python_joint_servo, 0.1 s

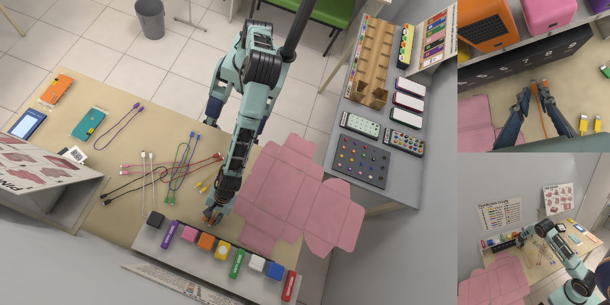R joints -14 55 -6 89 -4 17 21, 666 90 33, 34 -3 -94, -9 -100 0, 22. Torso joints 380. Base. Camera 819 102 1105, -38 -4 -92, -34 93 10
arm.servo_j([-0.253, 0.954, -0.101, 1.551, -0.075, 0.303, 0.362])
arm.gripper.move(0.022)
torso.move(0.380)
base.move(0.000, 0.000, 0.000)

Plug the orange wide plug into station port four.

arm.servo_j([-0.254, 0.963, -0.102, 1.552, -0.074, 0.293, 0.364])
